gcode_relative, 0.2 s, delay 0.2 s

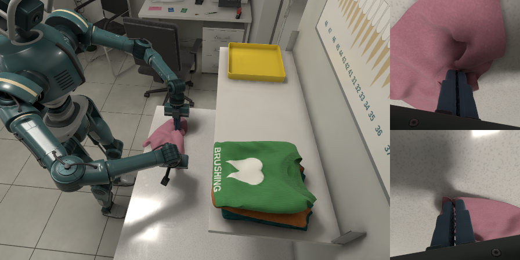R 547 -223 949, -1 34 -94, -100 0 1, 4. L 527 -17 944, -1 -33 -94, 100 -1 0, 1. Base. Camera 663 -710 1813, -5 62 -78, 100 7 0

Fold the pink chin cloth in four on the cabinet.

T1 G91 G1 X-0.1 Y-11.8 Z-2.1 A0.0 B0.0 C0.0 S0.0
T2 G91 G1 X-1.7 Y-12.8 Z-1.8 A0.0 B0.0 C0.0 S0.0
